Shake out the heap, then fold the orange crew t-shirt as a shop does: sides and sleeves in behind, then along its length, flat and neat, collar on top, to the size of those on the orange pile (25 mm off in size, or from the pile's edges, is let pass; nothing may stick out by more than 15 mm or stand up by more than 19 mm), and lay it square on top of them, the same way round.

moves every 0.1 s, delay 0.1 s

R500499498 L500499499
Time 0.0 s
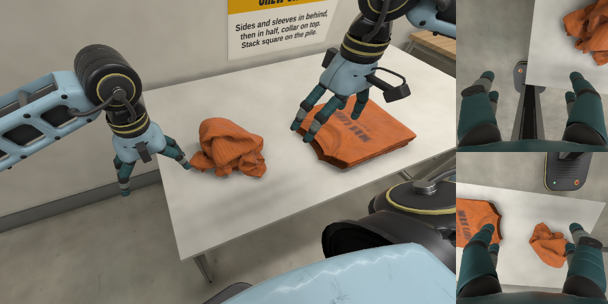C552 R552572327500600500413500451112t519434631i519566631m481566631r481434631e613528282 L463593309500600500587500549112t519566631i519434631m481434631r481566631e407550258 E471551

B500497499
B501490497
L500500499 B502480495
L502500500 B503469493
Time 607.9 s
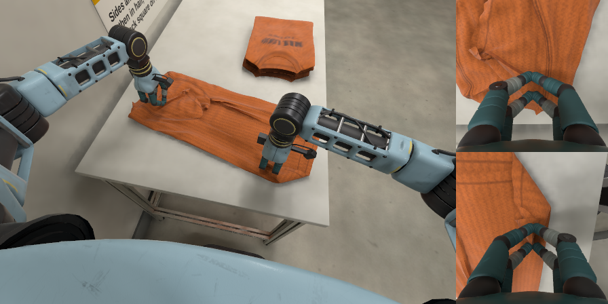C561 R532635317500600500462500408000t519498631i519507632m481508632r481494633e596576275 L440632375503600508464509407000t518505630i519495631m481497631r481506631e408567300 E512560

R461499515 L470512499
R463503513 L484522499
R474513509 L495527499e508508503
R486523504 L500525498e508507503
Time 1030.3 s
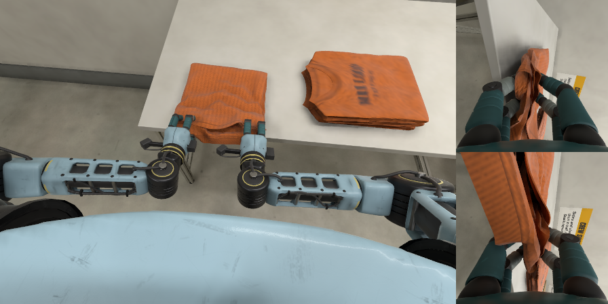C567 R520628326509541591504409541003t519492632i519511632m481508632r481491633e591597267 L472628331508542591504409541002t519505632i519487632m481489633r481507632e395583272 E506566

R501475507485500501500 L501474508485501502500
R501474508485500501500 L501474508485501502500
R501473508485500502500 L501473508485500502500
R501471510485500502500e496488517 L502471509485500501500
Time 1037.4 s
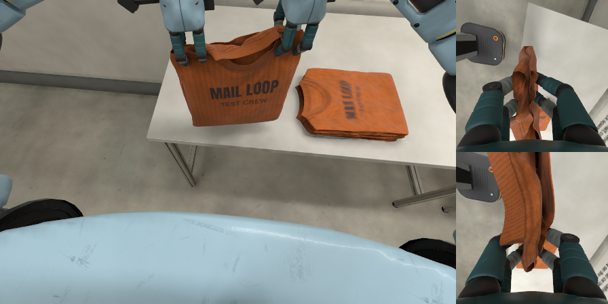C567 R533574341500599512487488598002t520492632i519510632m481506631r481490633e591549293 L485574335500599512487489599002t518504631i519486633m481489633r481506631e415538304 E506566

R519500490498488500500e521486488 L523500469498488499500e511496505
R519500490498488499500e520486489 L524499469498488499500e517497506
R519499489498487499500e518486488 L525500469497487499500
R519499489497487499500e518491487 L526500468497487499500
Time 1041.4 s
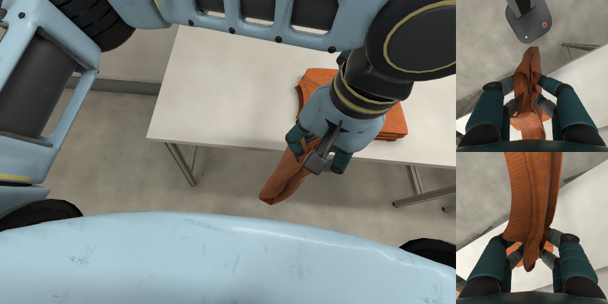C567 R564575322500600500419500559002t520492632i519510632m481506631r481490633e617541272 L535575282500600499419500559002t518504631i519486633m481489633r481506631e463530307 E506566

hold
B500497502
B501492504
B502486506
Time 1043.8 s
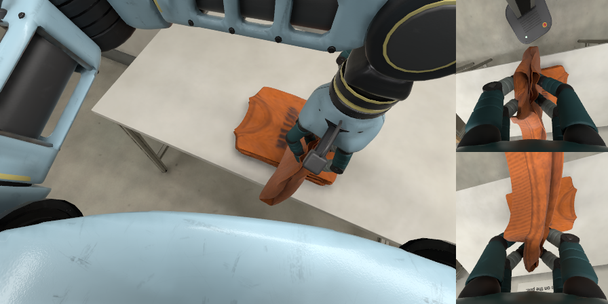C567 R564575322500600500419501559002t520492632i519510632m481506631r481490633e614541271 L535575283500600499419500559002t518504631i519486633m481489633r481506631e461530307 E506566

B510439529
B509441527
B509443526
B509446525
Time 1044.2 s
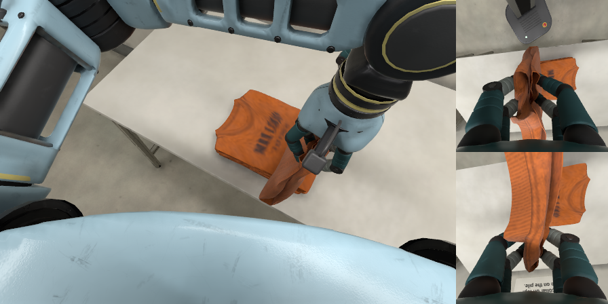C567 R563575322500600500419501559002t520492632i519510632m481506631r481490633e614541271 L535575282500600499419500559002t518504631i519486633m481489633r481506631e461530307 E506566

B508450524
B507453522
B506457520
B506461518
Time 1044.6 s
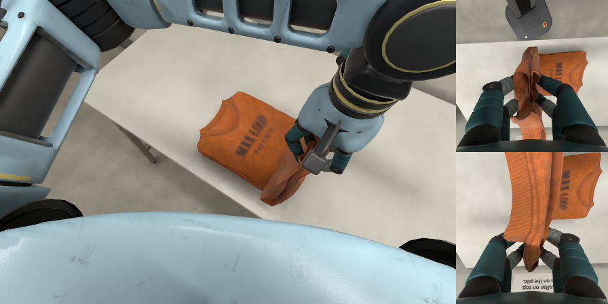C567 R563575322500600500419501559002t520492632i519510632m481506631r481490633e614541271 L535575282500600499419500559002t518504631i519486633m481489633r481506631e461530307 E506566

B505466516
B505471514
B504476512
B503481509
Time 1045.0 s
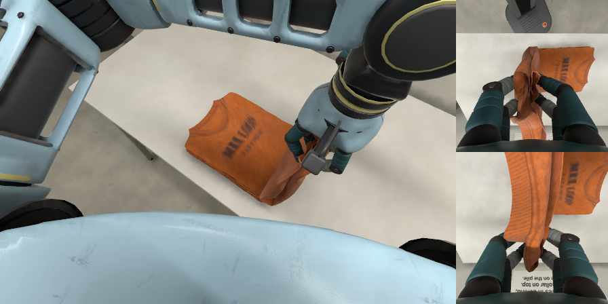C567 R563575322500600500419500559002t520492632i519510632m481506631r481490633e615541271 L535575282500600499419500559002t518504631i519486633m481489633r481506631e462530307 E506566

B502486507
B501491504
hold
hold
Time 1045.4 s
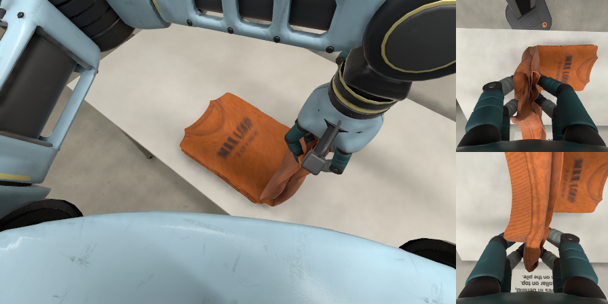C567 R563575322500600500419500559002t520492632i519510632m481506631r481490633e616541272 L535575282500600499419500559002t518504631i519486633m481489633r481506631e462530307 E506566

hold
hold
hold
hold
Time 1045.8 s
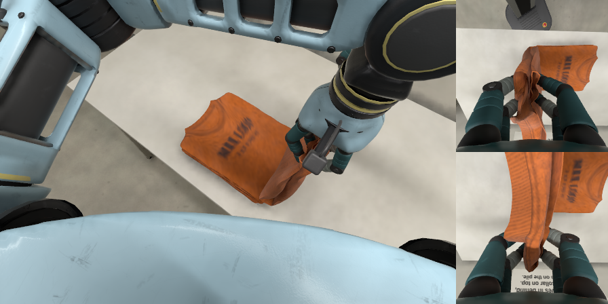C567 R564575322501600500419501559002t520492632i519510632m481506631r481490633e617541272 L535575282500600499419501559002t518504631i519486633m481489633r481506631e464530307 E506566

hold
hold
hold
hold
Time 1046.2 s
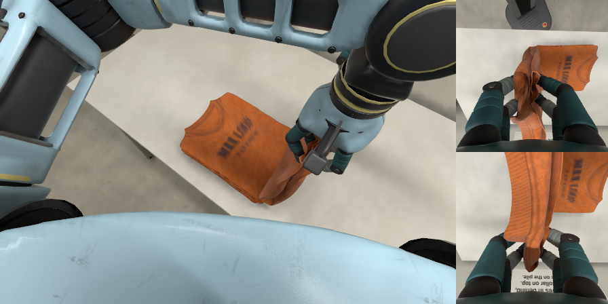C567 R564575322500600500419500559002t520492632i519510632m481506631r481490633e617541272 L535575282500600499419500559002t518504631i519486633m481489633r481506631e463530307 E506566

hold
hold
hold
hold
hold
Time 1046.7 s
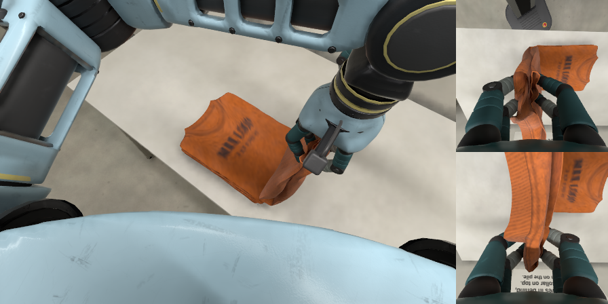C567 R564575322500600500419501559002t520492632i519510632m481506631r481490633e617541272 L535575282500600499419500559002t518504631i519486633m481489633r481506631e463530307 E506566

R498500499 L498500499
R498503499 L498503499
R499508499 L498508499
R499513498500501500500 L498514499
R499517498 L497518500500501500500
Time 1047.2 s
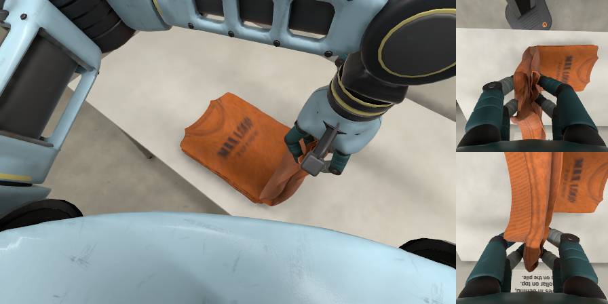C567 R564576322500600500419501559002t520492632i519510632m481506631r481490633e617541272 L535576283500600500419500559002t518504631i519486633m481489633r481506631e463530307 E506566

R498519498 L496519500
R498518499500501500500 L495518501
R495516501 L493516503500501499500
R492514504499501498500 L490514505499500497500
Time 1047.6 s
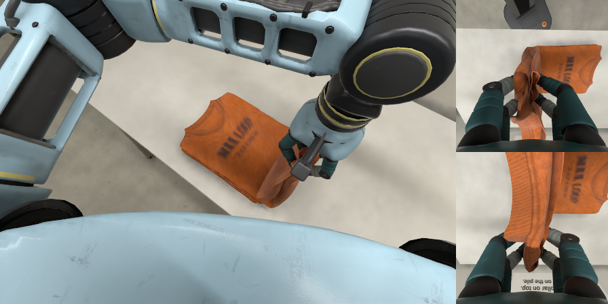C567 R563583322500600500420501560002t520492632i519510632m481506631r481490633e617544271 L534583283500600499420500560002t518504631i519486633m481489633r481506631e462533308 E506566

R487512508498500497500 L486512508498500496500
R484510510497500496500 L483510510497500496500
R482510511497500496500 L482510511497500496500
R482510511497500496500 L483511511497500496500
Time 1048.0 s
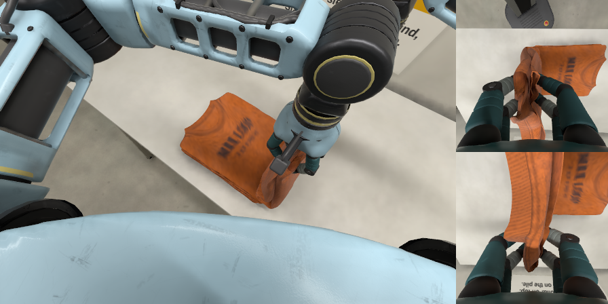C567 R560587325503600497420505560002t520492632i519510632m481506631r481490633e614545275 L530587286504600497420505560002t518504631i519486633m481489633r481506631e456537310 E506566

R483511511498500496500 L484511510497500496500
R484511510498500496500 L485511510497500496500
R485512510497500496500 L485512510497500496500
R485511509497499496500 L485512510497499496500
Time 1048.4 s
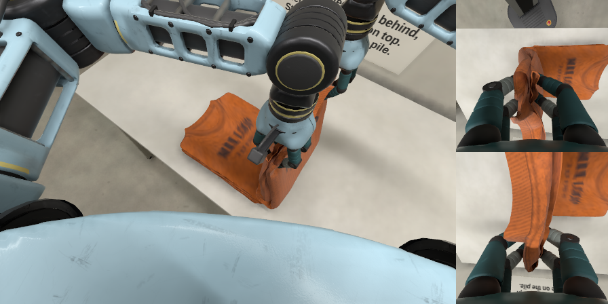C567 R555591328508599494421510560002t520492632i519510632m481506631r481490633e608546281 L526591289509599494421511560002t518504631i519486633m481489633r481505631e448541311 E506566

R485512509497499496500 L484512509497500496500
R485512509498499495500 L484512509497500496500
R485512509498500495500 L485513509497500496500
R485512509498500496500 L485513509497500496500
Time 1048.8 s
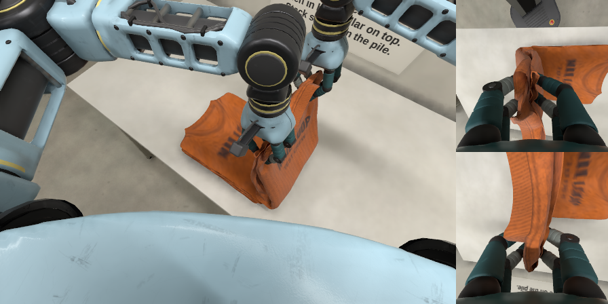C567 R550595332513599490421517559002t520492632i519510632m481506631r481490633e602547287 L521595293513599490421517560002t518504631i519486633m481489633r481505631e440545311 E506566

R485513509497500496500e477501514 L486513509497499496500
R486513509497500496500e479496512 L486513509497500497500
R486513509498500496500e478493514 L486513509497500497500e478509495
R486513509498500496500e478495513 L486514509497500496500e478508494
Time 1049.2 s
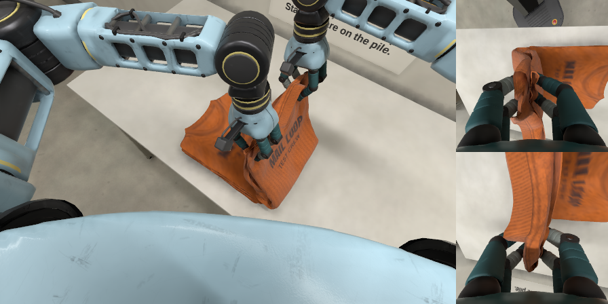C567 R546599335518597486422523559002t520492632i519510632m481506631r481490633e594547291 L517599296518598487422522559002t518504631i519486633m481489633r481505631e432549310 E506566

R487513509498500496500 L486513509497500496500
R487513508497500496500 L486514509497500496500
R487513508497500496500 L486513509497499496500
R487513509497500496500 L487514509497499496500
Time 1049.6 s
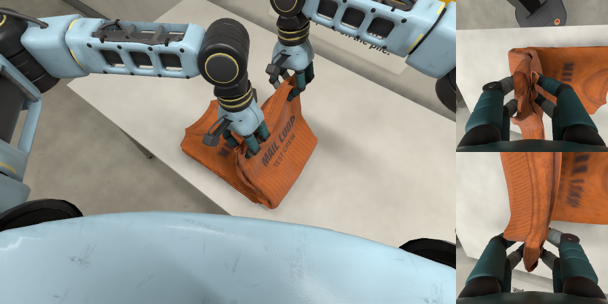C567 R542604338522596483423528558002t520492632i519510632m481506631r481490633e587547295 L512604299522596483423528558002t518504631i519486633m481489633r481505631e425552308 E506566

R487514509497499496500 L487514509497500495500
R487514509498499496500 L487514509497500495500
R486513508498499495500 L487514509497500495500
R487513507498500495500 L487513508497500496500
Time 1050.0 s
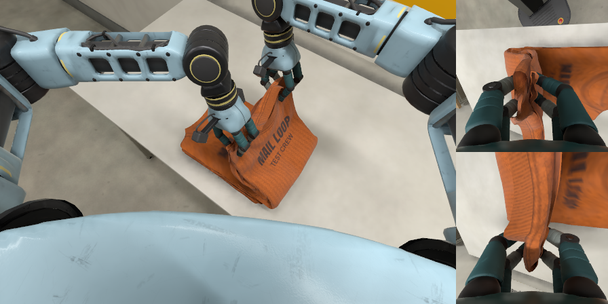C567 R537609342527594479425534556002t520492632i519510632m481506631r481490633e577549298 L508609303527594479425534557002t518504631i519486633m481489633r481505631e418555305 E506566

R489511506498500496500 L489512507498500497500
R492509505498500497500 L491509505498500497500
hold
R498502500 L498502500r500470480
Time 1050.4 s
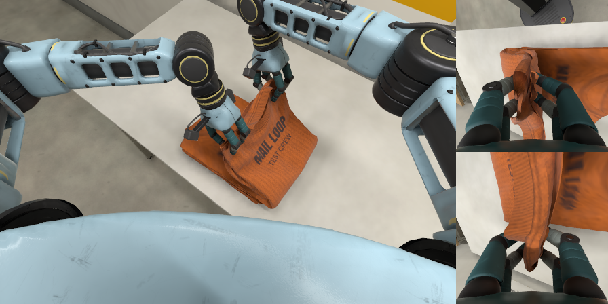C567 R534613344531592476426539555002t520492632i519510632m481506631r481490633e568551299 L505613305531592477426539556002t518504631i519486633m481489633r481505631e414558303 E506566

hold
hold
hold
hold
hold
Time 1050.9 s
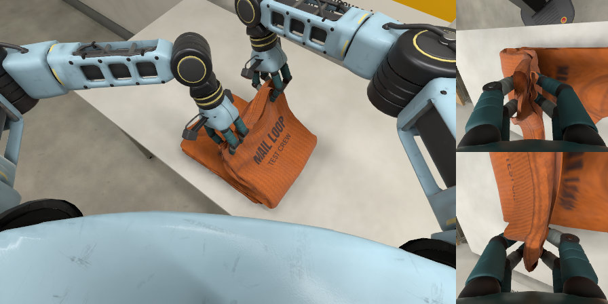C567 R534613344531592477426539555002t520492632i519510632m481506631r481490633e566552299 L504613305531592476427539556002t518504630i519486633m481489633r481505631e413559302 E506566

R502500499 L502499499
hold
hold
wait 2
L500500499
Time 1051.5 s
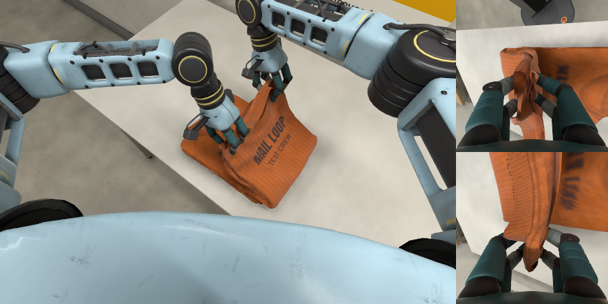C567 R534613344531592477426539555002t520492632i519510632m481506631r481490633e566552299 L505613305531592477427539556002t518504630i519486633m481489633r481505631e413559302 E506566

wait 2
R500498499 L500498499
R500495499 L500495499
R499492499 L499492500
R499490499 L498490500
R498489500 L498489500499500499500
